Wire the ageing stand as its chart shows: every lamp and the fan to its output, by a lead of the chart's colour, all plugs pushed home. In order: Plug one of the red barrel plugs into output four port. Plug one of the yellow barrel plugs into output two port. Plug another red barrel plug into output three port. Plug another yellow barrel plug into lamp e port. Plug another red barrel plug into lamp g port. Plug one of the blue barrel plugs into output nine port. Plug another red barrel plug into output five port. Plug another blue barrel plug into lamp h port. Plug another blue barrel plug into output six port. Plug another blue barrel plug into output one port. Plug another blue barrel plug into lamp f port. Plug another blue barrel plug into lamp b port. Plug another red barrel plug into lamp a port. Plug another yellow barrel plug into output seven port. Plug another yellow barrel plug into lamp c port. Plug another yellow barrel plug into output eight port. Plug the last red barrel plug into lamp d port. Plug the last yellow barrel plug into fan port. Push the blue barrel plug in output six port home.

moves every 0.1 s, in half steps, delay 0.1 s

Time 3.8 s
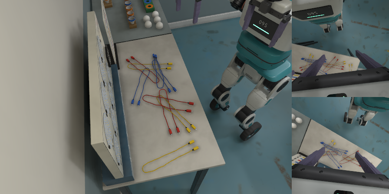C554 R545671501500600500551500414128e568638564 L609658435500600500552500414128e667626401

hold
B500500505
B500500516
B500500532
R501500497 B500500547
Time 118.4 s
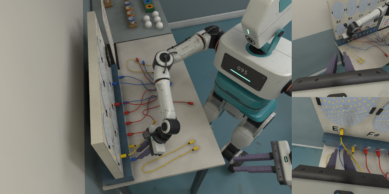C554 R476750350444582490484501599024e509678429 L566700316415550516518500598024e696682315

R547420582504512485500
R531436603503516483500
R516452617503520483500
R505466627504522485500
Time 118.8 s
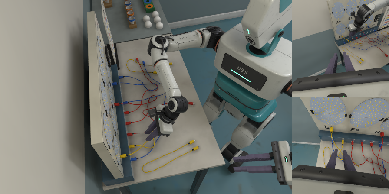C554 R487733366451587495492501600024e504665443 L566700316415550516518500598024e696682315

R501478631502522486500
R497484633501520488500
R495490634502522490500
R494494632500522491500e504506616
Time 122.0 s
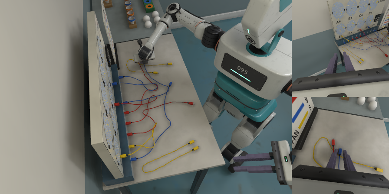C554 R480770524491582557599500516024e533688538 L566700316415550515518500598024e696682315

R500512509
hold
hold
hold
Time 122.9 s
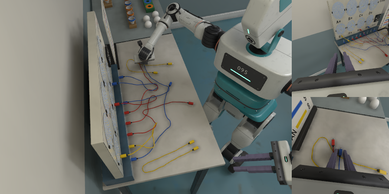C554 R480772525491582557599500516024e533687537 L566700316415550515518500598024e696682315

R500500500500500500476
hold
hold
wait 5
R501482497
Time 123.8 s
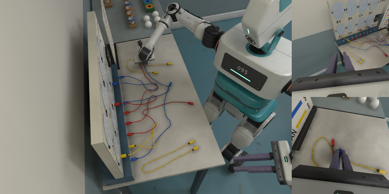C554 R480772525491582557599500516012e533687537 L566700316415550515518500598024e696682315

R500460491497498499500
R495432471496490500500
R490412449495478498500
R489410428494466496500
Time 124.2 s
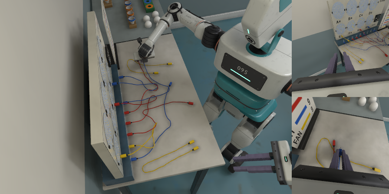C554 R479763522489583554598501520012e535688539 L566700316415550515518500598024e696682315

R485418411494456496500
R483430399494450496500
R482440393493446495500
R481448389493446495500
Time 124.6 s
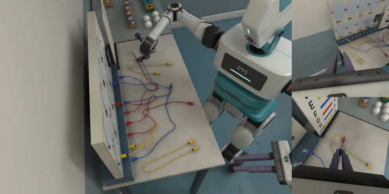C554 R477745503475586544587500549012e533687537 L566700316415550515518500598024e696682315

R481456385494448496500
R482464379496452497500
R482470375498454496500
R483476372499456498500
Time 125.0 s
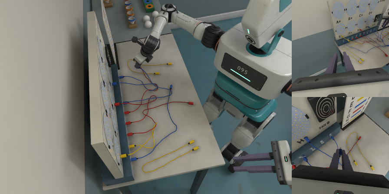C554 R473734474462588527558500582012e518681525 L566700316415550515518500598024e696682315

R485482371498458501500e445470434
R487488370499458503500e449464425
R489492369499460503500e453470418
R489498369500462504500e457482418
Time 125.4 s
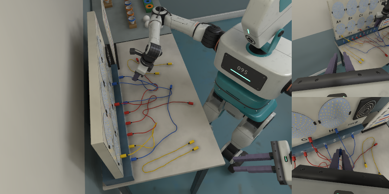C554 R470731449456588516532499595012e508676512 L566700316415550515518500598024e696682315

R488504368498462505500e464484413
R486510368497464508500e470490412
R487516370497466508500e476494416
R485522371498468510500
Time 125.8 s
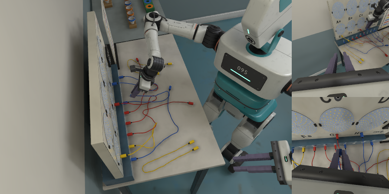C554 R468731419450587503505499600012e500672493 L566700316415550515518500598024e696682315

R480526374498474510500
R471534383497482508500
R463538398496490506500
R461532435496494506500
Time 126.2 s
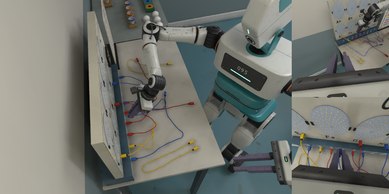C554 R463738389445583492485499599012e497675467 L566700316415550515518500598024e696682315

R465522470497498504500
R478510491
R491504500
hold
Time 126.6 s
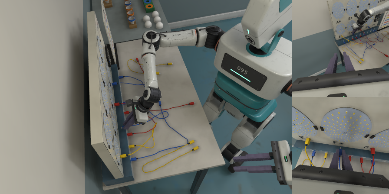C554 R458742382444582491483500599012e497677463 L566700316415550515518500598024e696682315

hold
hold
hold
R488498499
R479498497501502502500
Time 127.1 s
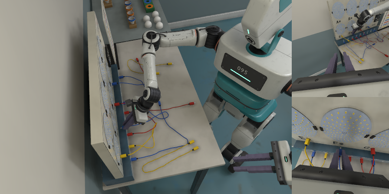C554 R456742382444582491483500599012e497677463 L566700316415550515518500598024e696682315

R476500496
R475500495498500501500
R476500496
R476498496
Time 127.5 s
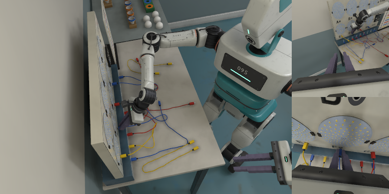C554 R452742382444583491484500599012e497677462 L566700316415550515518500598024e696682315

R478498495
R485498496e501492497
R495498498
R500498500
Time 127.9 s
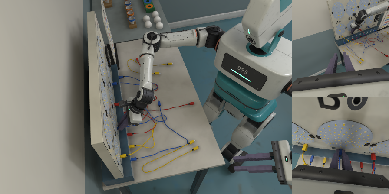C554 R451742381444583491484500599012e497676461 L566700316415550515518500598024e696682315

R502498499
hold
hold
R502498499501500502514 L500510513
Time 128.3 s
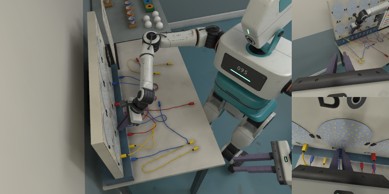C554 R451742381444582491484500599012e497676462 L565700316415550515518500598024e696682315

R502498499501500502512 L497524530499502498500
L493544557499508489500
L492564582497516481500
L490574597492524475500e443456470
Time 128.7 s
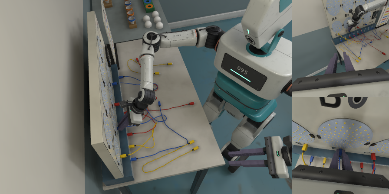C554 R451742381443582491484500599020e497676461 L564707325418555519522500597024e695681315

R502498504 L492576600489528470500e422444465
R512488505500498500500 L490576601488530468500
R525474510500492500500 L489574599487528469500
R544454530499476503500 L490572597488524475500
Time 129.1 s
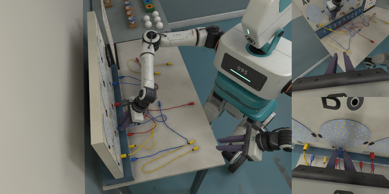C554 R454739382443581489481500598024e497675464 L561726350441576529545500590024e671665306

R555442553498460505500 L491564589491518482500
R560446571496448506500 L494546568495510489500e411466502
R561454582496444506500 L495528540498504496500e449476505
R561462591495444507500 L497512517e479492504
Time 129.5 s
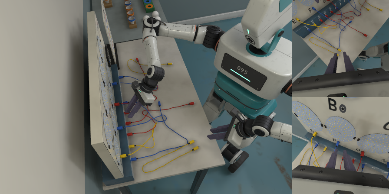C554 R466727397446578467448500585024e500673494 L559737365452582530552499585024e652657305

R561466597495446507500 L500502504
R561468601495448507500
R561468601492450506500
R562470603491452504500 L500500500
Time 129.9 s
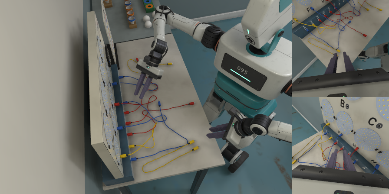C554 R478721416457573447422500562024e515680522 L559737365451582531553499585024e651657305

R565470604489452505500e645572589
R564470602487452504500
R568472600486452503500
R569470602486450503500e594564514
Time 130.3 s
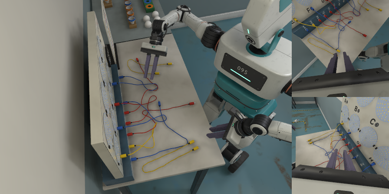C554 R494714442479565427404500527024e552698545 L559737365451582531553499585024e651657305

R570468601483448502500e564558499
R574466599482448500500e542542495
R577464600482450500500e524526495
R576462599486458498500e519516497
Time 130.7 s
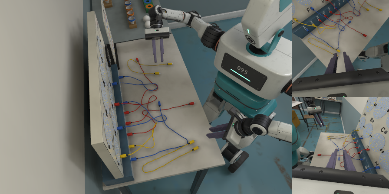C554 R508707461504556417400500495024e562707544 L559737365451582531553499585024e651657305

R573464593489468496500e524498504
R555472571495482498500e534480510
R535482543497492499500e532472511
R517490521
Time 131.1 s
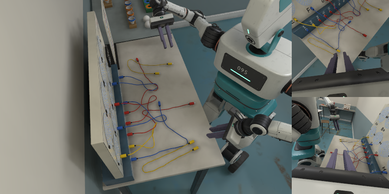C554 R521700479520550416403499476024e569708545 L559737365451582531553499585024e651657305

hold
hold
hold
hold
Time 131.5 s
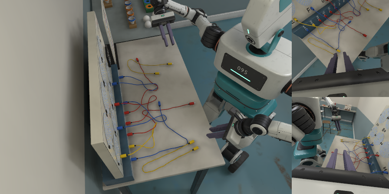C554 R522700480521550416403500475024e571706546 L559737365451582531552499585024e651657305

B500500492
B500500479
L498500501 B500500465
R499500503 B500500452
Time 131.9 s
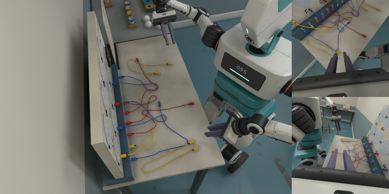C554 R525700486516550415402500481024e578706549 L555737369453582533557499582024e643657304

R501500502 B500500441
R501500502 B500500434
B500500430
L501500502 B500500429
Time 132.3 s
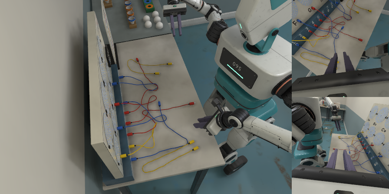C554 R538700504499550413400500501024e602706555 L544737383461582542572499569024e617656302

B500500430
B500500435
B500500444
B500500455
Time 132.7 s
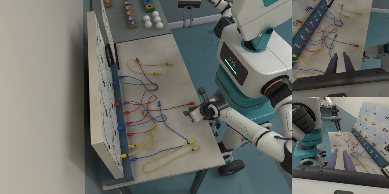C554 R552700518484550415402500519024e621706556 L537737398469582548584499555024e597656305

L499500498 B500500468
R499500498 B500500482
hold
R499500498 L501500497
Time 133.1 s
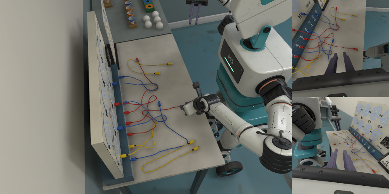C554 R559700524476550416404500527024e634706556 L534737406473582551588500548024e583656308

hold
hold
hold
L487508511
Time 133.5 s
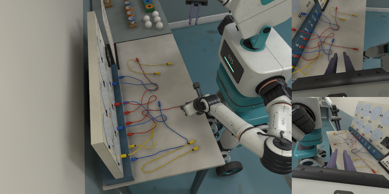C554 R559700523477550416404500527024e634706556 L534737405473582551588499548024e584657308

L472518525500502500500
L451526549503508501500
L432532570504518503500
L421542575501526502500
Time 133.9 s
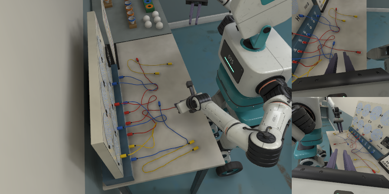C554 R559700523477550416404500527024e634706556 L526742413475581553590499544024e575657313

L418550568501532502500
L423566543500534500500
L435578517498532501500
L455566504499520503500
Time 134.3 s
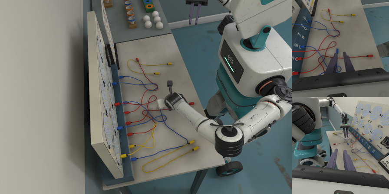C554 R559700523477550416404500527024e634706556 L509754425489582557598499521024e557672326

L474546502499508503500
L489522501
L497506499
hold
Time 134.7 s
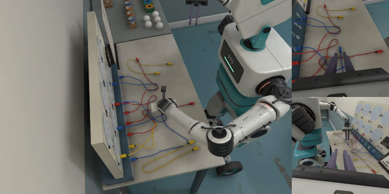C554 R559700523477550416404500527024e634706556 L504763425492582557599500514024e553683331

hold
L497516517500504500500
L495532536500510500500
L495538540500508500500
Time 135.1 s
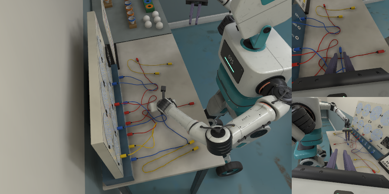C554 R559700523477550416404500527024e634706556 L503766429494582557599500511024e551686335

L495534536500504500500
L497528526
L497520517
L500510509
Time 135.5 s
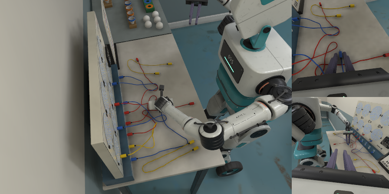C554 R559700523477550416404500527024e634706556 L503772435495582557600500509024e548690341

L499502503
hold
hold
L500500500500500500476
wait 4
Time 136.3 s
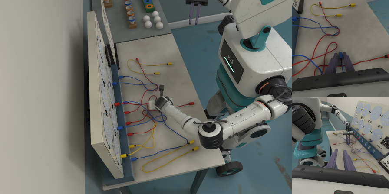C554 R559700523477550416404500527024e634706556 L503773436495582557600500509018e548690341

hold
hold
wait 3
L500482500
L500460500500498500500e501466493
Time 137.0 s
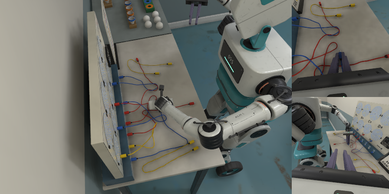C554 R559700523477550416404500527024e634706556 L503772436495582557600500509012e548690341

L497428499500490500500
L494402496500480500500
L484390490500464500500
L473394482499450498500
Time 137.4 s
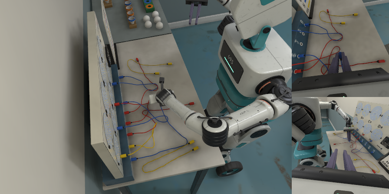C554 R559700523477550416404500527024e634706556 L501752434485582556597501525012e550673338

L460402469499442498500
L450412458499438498500e531392514
L442420446499438498500
L438426437500440500500
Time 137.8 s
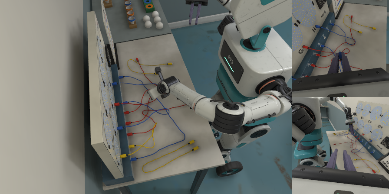C554 R559700523477550416404500527024e634706556 L492734427465582545579500561012e555655338

L435430427498440501500
L437432422498442501500
L439434421500442500500
L442436419500440500500
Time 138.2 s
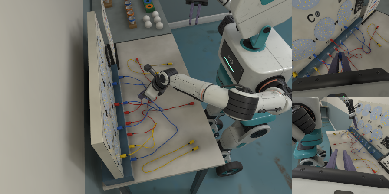C554 R559700523477550416404500527024e634706556 L477716408448582523540500592012e563639342

L446436418498440501500
L447438417498440501500e501484524
L446442418498446501500
L443450426498456501500e483510524
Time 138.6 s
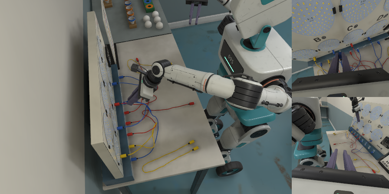C554 R559700524477550416404500527024e634706556 L467704392443582501501500600012e564635347

L450468449498472501500e477522516
L463486474498488501500
L479496490
L495498498501500502500
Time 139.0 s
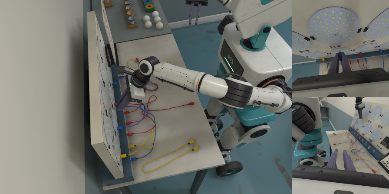C554 R559700523477550416404500527024e634706556 L457698382444582490483501599012e560638350

hold
hold
hold
L488500499
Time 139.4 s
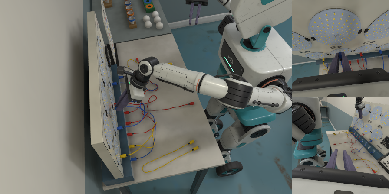C554 R559700523477550416404500527024e634706556 L457698382443582491484500599012e560638350

L479500497
L473502495
L473500495
L474498497
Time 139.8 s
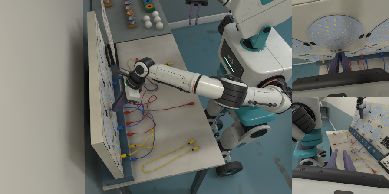C554 R559700523477550416404500527024e634706556 L452698382444582491484500599012e557641352

L476502496
L478502495
L485502496
L493502499
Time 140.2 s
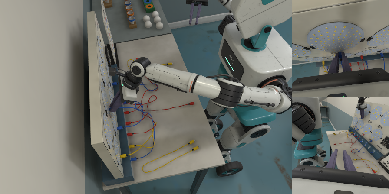C554 R559700523477550416404500527024e634706556 L450698381445583491483500599012e555643355

L500502500
hold
L500500500
hold
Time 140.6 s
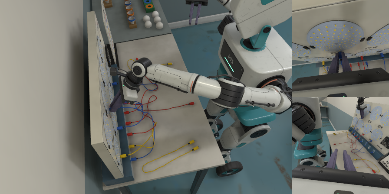C554 R559700523477550416404500527024e634706556 L450698381443582491484500599012e556643354

hold
L500500500500500500515
L500500500500500500512
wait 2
L507494501
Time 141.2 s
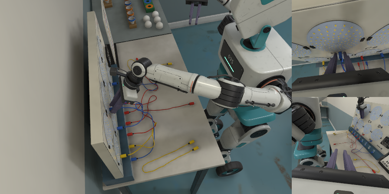C554 R559700523477550416404500527024e634706556 L450698381443582491484500599024e556642354

L519482502500502500500
L539470507500514500500
L565464515500534500500
L580474518500552500500
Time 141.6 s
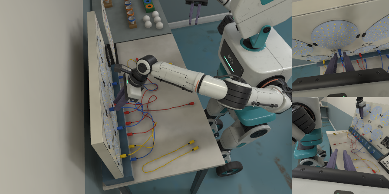C554 R559700524477550416404500527024e634706556 L459692383442582497496500600024e562637346

L580494523501566497500
L574514528501572497500
L569528531501574497500
L570538532499574498500
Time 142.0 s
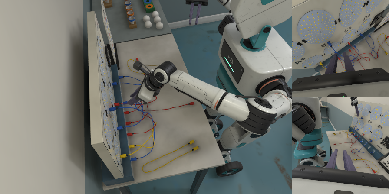C554 R559700523477550416404500527024e634706556 L476694389449582526546501589024e570643327

L570546537499574498500e504556454
L569556540501572497500e498556465
L570562541501572497500e488558477
L571564543502570499500e480558487
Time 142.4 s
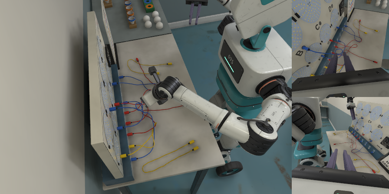C554 R559700523477550416404500527024e634706556 L489704396467582546582501557024e571652320

L569566544502568499500e475552499
L567570545500568500500e470548511
L565570546500568500500
L564572544499568498500
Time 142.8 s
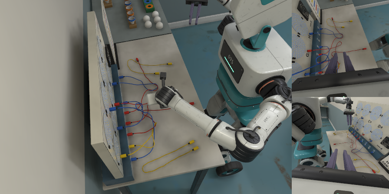C554 R559700523477550416404500527024e634706556 L504719406495582556600501509024e566663319

L562570543502568499500
L561570541502570499500
L560568540500570500500
L557564539500570500500e456534569
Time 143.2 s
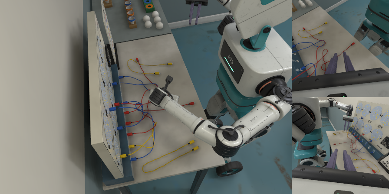C554 R559700523477550416404500527024e634706556 L519736417528582550587500451024e554677330

L554562538500570500500e460530576
L554562536500570500500e463530583
L553562534500570500500
L553560534501566502500
